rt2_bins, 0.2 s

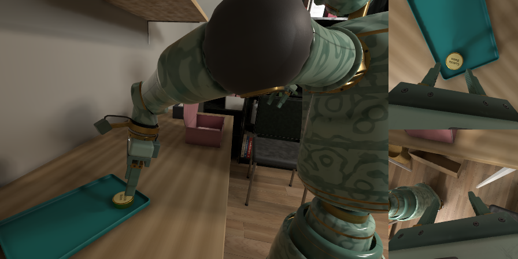R 409 -294 909, 23 41 -88, 87 -50 -1, 70. L 376 541 822, 11 23 -97, 89 -46 -2, 58. Base. Camera -10 732 1109, 65 -68 -34, -71 -71 5

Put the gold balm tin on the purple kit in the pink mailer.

0 128 128 128 128 128 128 93 134 138 105 128 128 128 120 128 128 128
